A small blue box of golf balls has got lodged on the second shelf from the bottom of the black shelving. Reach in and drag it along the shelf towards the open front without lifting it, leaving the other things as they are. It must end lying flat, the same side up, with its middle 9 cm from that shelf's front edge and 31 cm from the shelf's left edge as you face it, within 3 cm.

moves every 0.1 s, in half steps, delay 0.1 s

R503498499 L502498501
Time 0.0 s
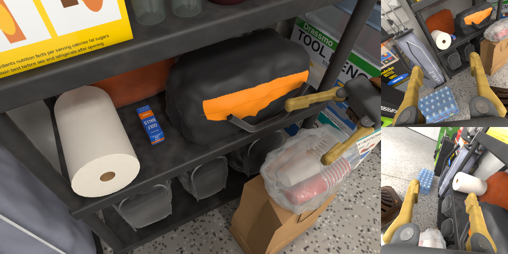C551 R544594318409531473468487594100e643536287 L462608191490518598599509509100e464538090

R503504499 L503502499
R503514499e486516523 L503512499e490514516
R503528499e484532522 L504526499e492530516
R502542501e484546522 L504542499e492546518
R502552501e483550526 L504552499e488552521
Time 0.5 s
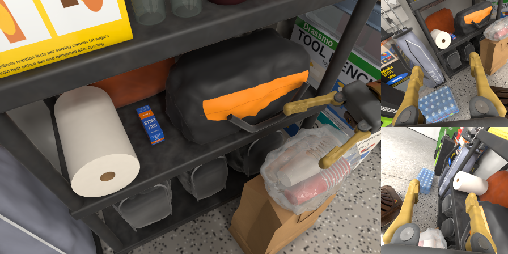C551 R544598318409531473467487594100e642539287 L462611191490518598599509509100e464540090

R502554501e483552526 L503556499e488554521
R503554499e484554522 L503554499e490554518
R503554499e485556520 L503552499e492556516
R503548499e485552520 L504548499e491550514
R502546501e485552520 L504546499e491550514
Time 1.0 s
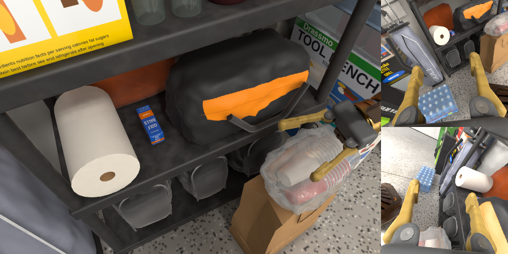C551 R544611318409531473468487594100e642552287 L462625191490518598599509509100e464554091

R503548499e485552520 L504550499e491552514
R503554499e485556520 L503554499e492558516
R503554499e485556520 L503552499e492556516
R502546501e487550519 L503546499e492550516
R502544501e487548519 L504542499e493546514
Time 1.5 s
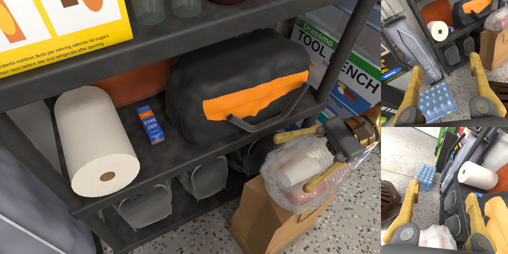C551 R544622318409531473468487594100e642562287 L462635191490518598599509509100e464564091

R504540499e487546519 L503540499e493544514
R503534499e488542515 L503534499e494540511
R503520499e488528515 L503520499e494526511
hold
hold
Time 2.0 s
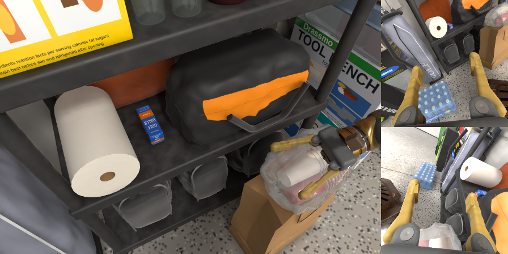C551 R544629318409531473468487594100e642571287 L462643191490518598599509509100e464573090

hold
E554500
hold
hold
hold
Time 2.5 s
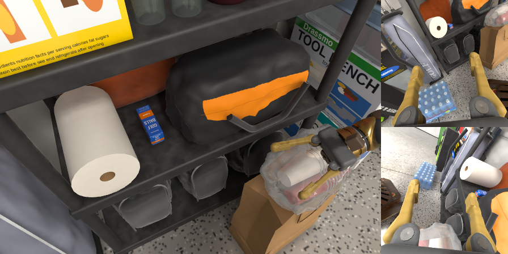C551 R545629318409531473468487594100e642571287 L462643191490518598599509509100e464573090

hold
hold
R493504505498504499466
R480508511497510498500
R456516521492520493500
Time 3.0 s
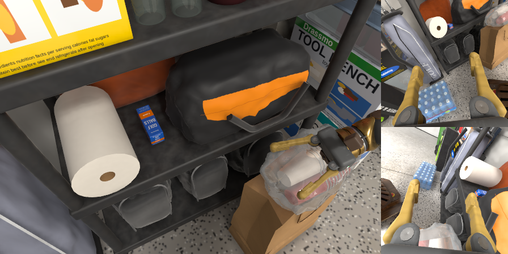C551 R544630318409531474469487594095e642571287 L462643191490518598599509509100e464573090

R436522530491530488500
R421526537488536484500
R413528542489540482500
R409530542489540482500
R409530542489542482500
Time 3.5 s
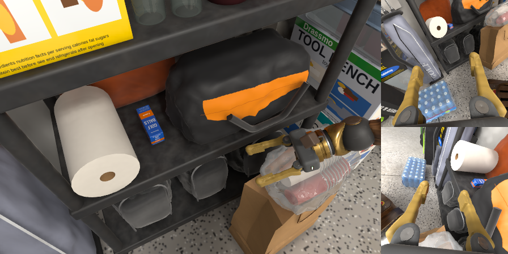C551 R525636327409541495494498600066e634573297 L462643191490518598599509509100e464573090

R409528542489542482500
R409528542489542482500
R410526540489542482500
R411526539490542481500
R416526537490542481500
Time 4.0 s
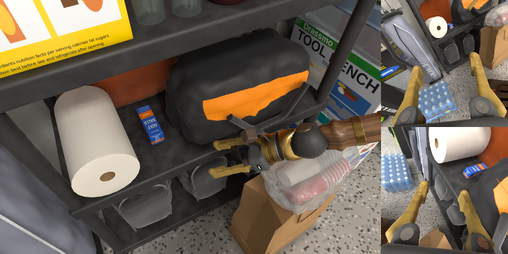C551 R504643337417553519525505597066e616575311 L462643191490518598599509509100e464573090

R419526536489542482500
R422524536489542482500
R425524538491542483500e358508538
R430522538491542483500e360510530
R436524539491542483500
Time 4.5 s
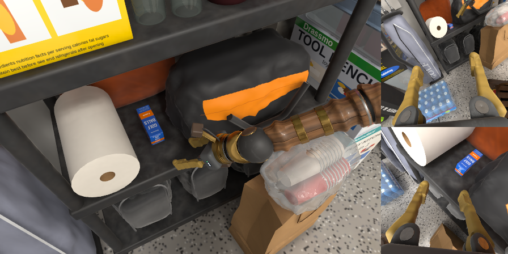C551 R486649345435566538555507583066e592576320 L462643191490518598599509509100e464573090

R440520539490542485500
R445518542492542486500
R452518546493542484500
R458516549495542485500
R466514547494540487500
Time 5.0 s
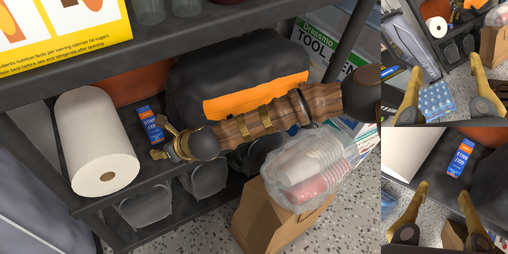C551 R475653355455574549577505563066e572576322 L462643191490518598599509509100e464573090

R473512542495534488500
R484508532498526492500
R491504520499518495500
hold
R502498504
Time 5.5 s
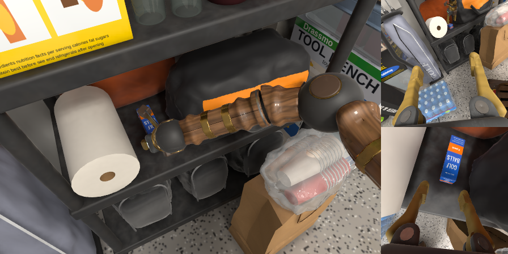C551 R469656363472579555589500545066e555577319 L462643191490518598599509509100e464573090

hold
hold
hold
hold
hold
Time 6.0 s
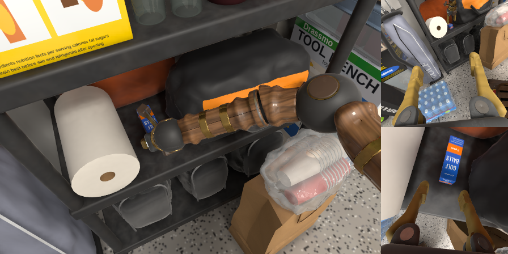C551 R469656363473579555590500544066e554577319 L462643191490518598599509509100e464573090

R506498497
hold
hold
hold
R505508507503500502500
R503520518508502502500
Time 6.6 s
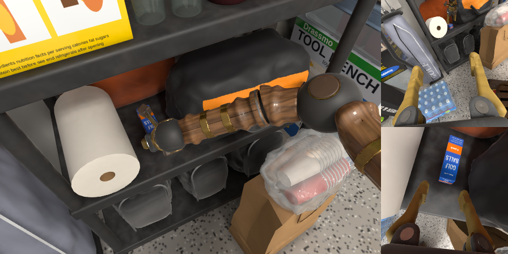C551 R470656363473579555590500544066e554577319 L462643191490518598599509509100e464573090

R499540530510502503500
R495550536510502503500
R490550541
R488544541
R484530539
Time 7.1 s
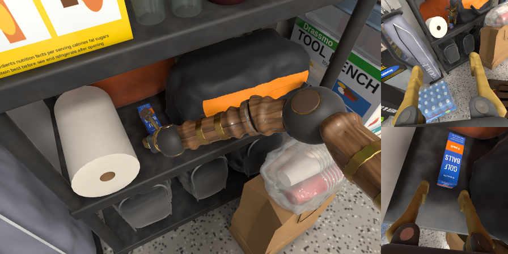C551 R468666371472575560590499543066e546585315 L462643191490518598599509509100e464573090

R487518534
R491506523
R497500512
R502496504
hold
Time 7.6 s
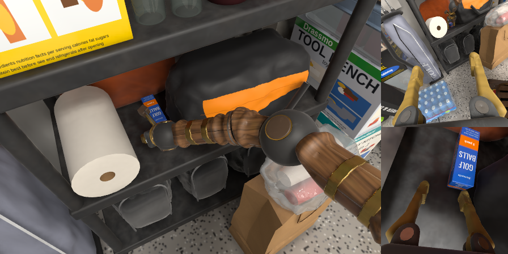C551 R464670378472575560590500543066e539590311 L462643191490518598599509509100e464573090

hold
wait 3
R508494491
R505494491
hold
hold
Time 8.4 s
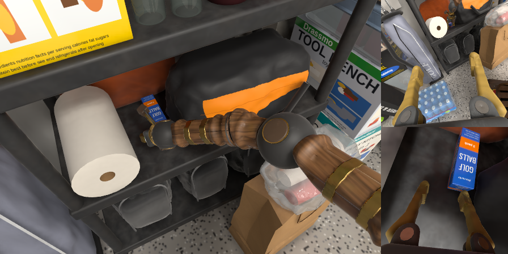C551 R464670379472575560590500543066e538590310 L462643191490518598599509509100e464573090

hold
R511482488503504502460
R514470487510506503460
R517452494518512506460
R520442502523516509460
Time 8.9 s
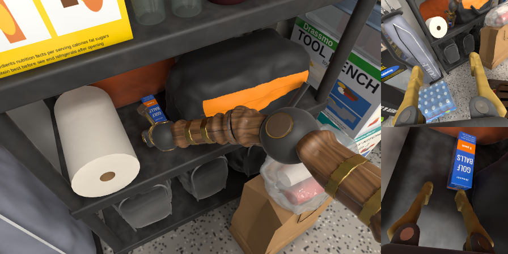C551 R465666378472571565592499540031e541587313 L462643191490518598599509509100e464573090

R520442518528518512475
R516454532531520511500
R512472544529520510500
R508488546527518509500
R506500538518512506500
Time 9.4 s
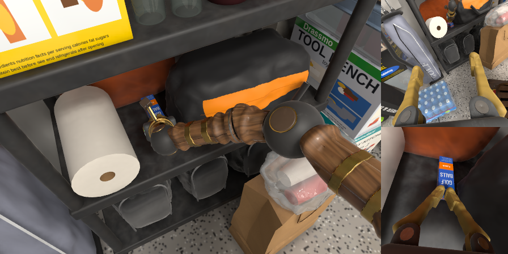C551 R467658385477555580596500527002e541586313 L462643191490518598599509509100e464573090

R505510528
R504510514
R504506505502500501500
hold
hold
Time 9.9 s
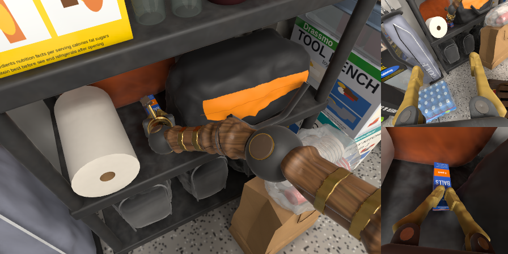C551 R466660391480550584597500523002e533594306 L462643191490518598599509509100e464573090

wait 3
R510494490
R511500488
R514506487
R514506487498502499500
hold
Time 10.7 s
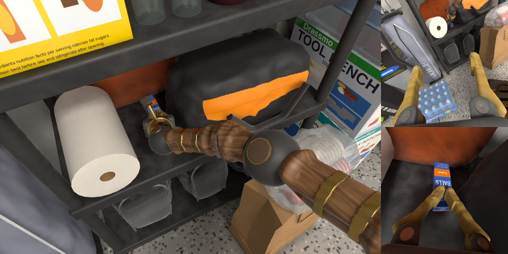C551 R466661391480549585597500523002e533595305 L462643191490518598599509509100e464573090

R513506489498500499500
hold
hold
R512504486
R512504484499500497500
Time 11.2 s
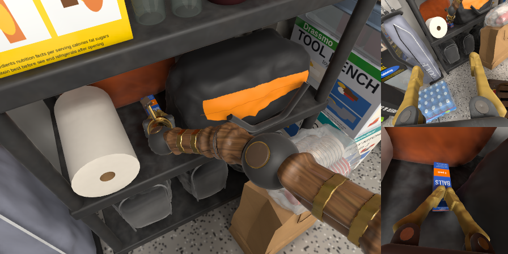C551 R466661391480550585597500523000e532596305 L462643191490518598599509509100e464573090

hold
hold
hold
R502512473496496500500
R501514470496494500500
R498512464e478508478
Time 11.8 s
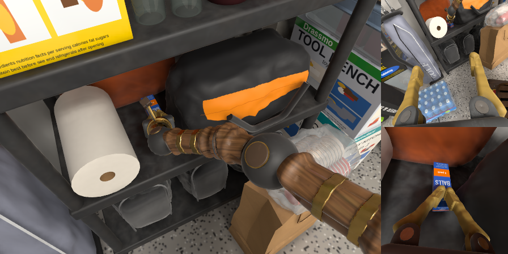C551 R466661391481549585597499522000e532595305 L462643191490518598599509509100e464573090

R517502478499500502500e484494491
R521502471
R525504461
R521504452
R518506448
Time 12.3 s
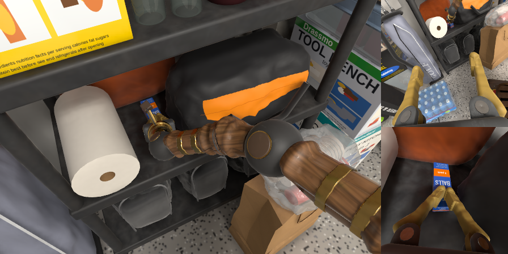C551 R466661387479549585597501523000e533589308 L462643191490518598599509509100e464573090

R517506447
R518506448
R517506450
R517506450
R519506451
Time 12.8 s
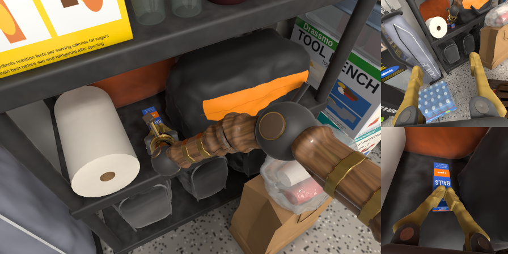C551 R469661376479549585597501523000e538584311 L462643191490518598599509509100e464573090

R519506451
R521506452
R521506452
R521508456
R519506463
